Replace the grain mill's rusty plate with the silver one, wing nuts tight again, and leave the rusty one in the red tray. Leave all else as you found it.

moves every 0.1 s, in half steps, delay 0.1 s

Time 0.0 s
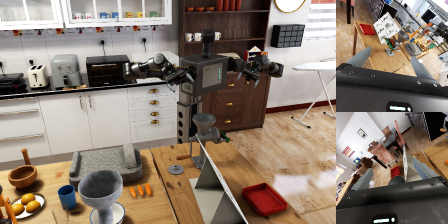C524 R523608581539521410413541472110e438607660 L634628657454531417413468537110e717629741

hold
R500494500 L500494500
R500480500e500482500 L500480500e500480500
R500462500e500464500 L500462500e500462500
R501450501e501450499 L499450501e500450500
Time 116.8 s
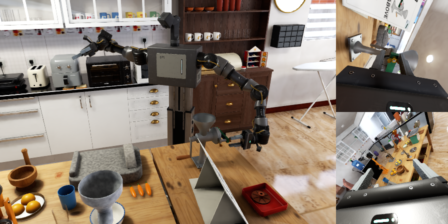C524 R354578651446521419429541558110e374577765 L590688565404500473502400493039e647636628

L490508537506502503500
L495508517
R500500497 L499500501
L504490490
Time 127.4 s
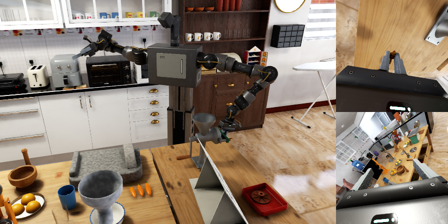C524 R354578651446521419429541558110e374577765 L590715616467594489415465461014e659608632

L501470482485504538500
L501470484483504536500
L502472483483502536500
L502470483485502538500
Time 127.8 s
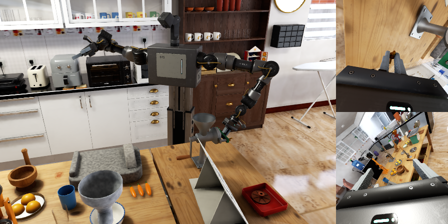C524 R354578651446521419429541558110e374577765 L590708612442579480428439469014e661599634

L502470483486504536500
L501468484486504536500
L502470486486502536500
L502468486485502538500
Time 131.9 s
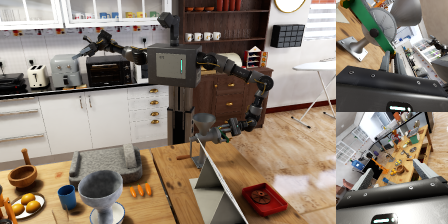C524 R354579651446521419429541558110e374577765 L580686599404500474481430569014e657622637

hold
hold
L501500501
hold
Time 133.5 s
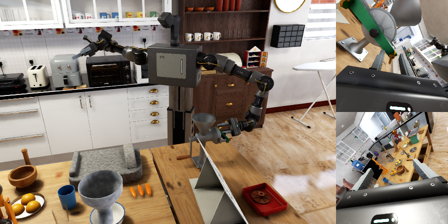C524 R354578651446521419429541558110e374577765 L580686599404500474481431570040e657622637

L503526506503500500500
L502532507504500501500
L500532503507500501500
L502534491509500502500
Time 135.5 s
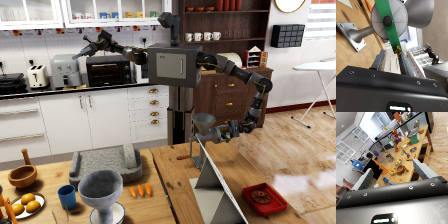C524 R354578651446521419429541558110e374577765 L580691602404500473486415551040e656626639

L505534480507500501500
L507524471507500501500
L510506466507500501500
L512486460509500502500
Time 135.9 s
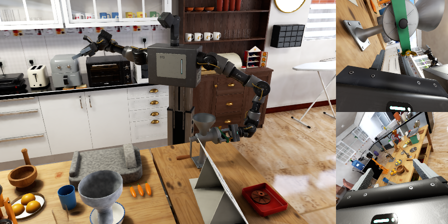C524 R354578651446521419429541558110e374577765 L581697598404500474488412546040e654633639

L514474458509500502500
L508468470507498501500
L501468490507498501500
L496466507509500502500
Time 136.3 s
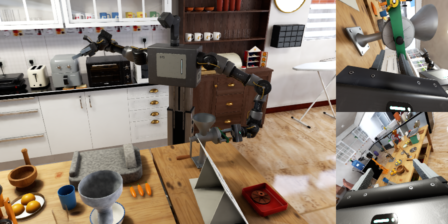C524 R354578651446521419429541558110e374577765 L583692591404500473488410541039e654630638

L494468522507500504500
L492480530507500504500
L488496540507500504500
L487512547509500502500
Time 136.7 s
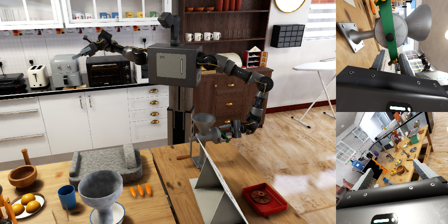C524 R354578651446521419429541558110e374577765 L582687595404500473490407536039e657624637

L488522546509500502500
L492532533509502502500
L496534513506502503500
L501536496507500501500
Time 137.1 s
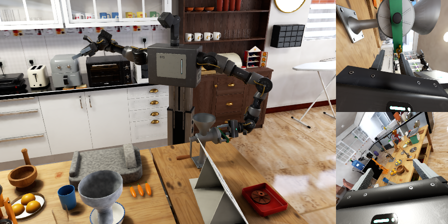C524 R354578652446521419429541558110e374577765 L580692603404500474492405531040e656628640

L505532483509500502500
L510520468509500502500
L512506457507500501500
L512490454507500501500
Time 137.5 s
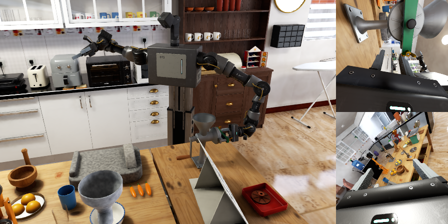C524 R354578651446521419429541558110e374577765 L581697598403500474494404526040e654633640

L511480458509498502500
L507472474509498502500
L501466493509500502500
L498464509507500501500
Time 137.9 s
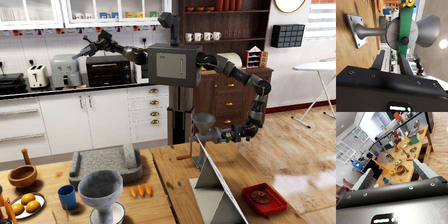C524 R354578651446521419429541558110e374577765 L582692592404500473495402520039e655629638

L495468517507500501500
L490482534509500502500
L487496547507500504500
L485508549507500504500
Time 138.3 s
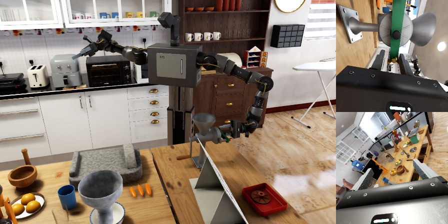C524 R354578651446521419429541558110e374577765 L581688597404500473495401515039e657624638

L488518543509502502500
L491528527509502502500
L498536511507500501500
L500536497509500502500
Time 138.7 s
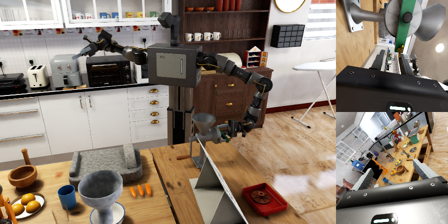C524 R354578652446521419429541558110e374577765 L579692604404500473498400509040e657628641

L505530486509500502500
L510518466509500502500
L515506451507500501500e489512485
L513496453507500501500
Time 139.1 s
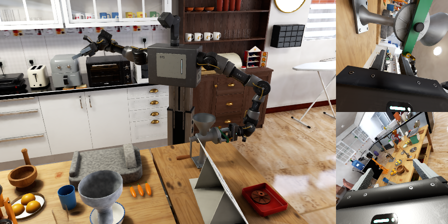C524 R354578652446521419429541558110e374577765 L581697599404500474499400503040e654633641

L510486463507500501500
L505474480509500502500
L503462494507500501500
L499462507506498503500
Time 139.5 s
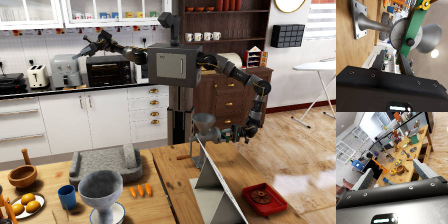C524 R354578651446521419429541558110e374577765 L582692594404500474500400498039e655629638

L495470517507500504500
L488480537507500504500
L486490552509500502500
L486502552509500502500
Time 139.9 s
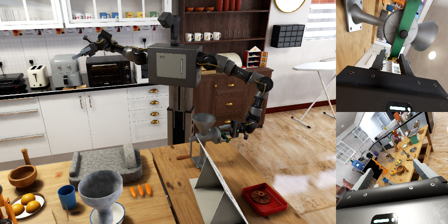C524 R354578651446521419429541558110e374577765 L580688598404500473502400493039e657625639

L489508539507500501500
L494508519504500501500
L499502504
L502492491
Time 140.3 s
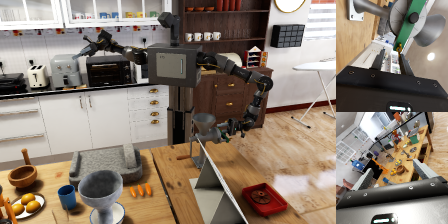C524 R354578652446521419429541558110e374577765 L579689605404500473503401489040e658624640

L505484483
L506484473
L504490469
L503496479
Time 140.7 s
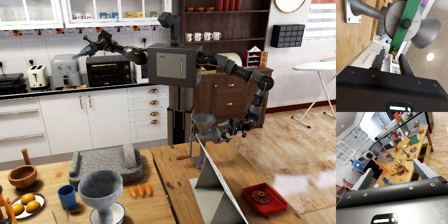C524 R354578651446521419429541558110e374577765 L580686600404500473503401489040e658622639

hold
L501500499
L500498500500500500460
hold
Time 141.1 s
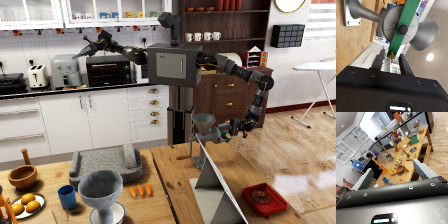C524 R354578651446521419429541558110e374577765 L580686599404500473503401489040e658622639

L500500500
hold
hold
hold
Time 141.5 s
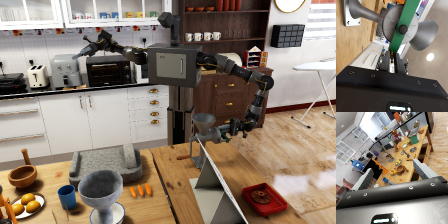C524 R354578651446521419429541558110e374577765 L580686599404500473503401489014e658622639

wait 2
L500500500471500493500
L500500500444500484500
L500500500431500481500
L500500500431500481500
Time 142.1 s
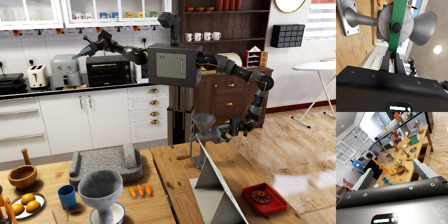C524 R354578651446521419429541558110e374577765 L580686599404500473495402520013e658622638

L500500500431500481500
L500500500430500479500
L500502500430500479500
L500502500430500479500
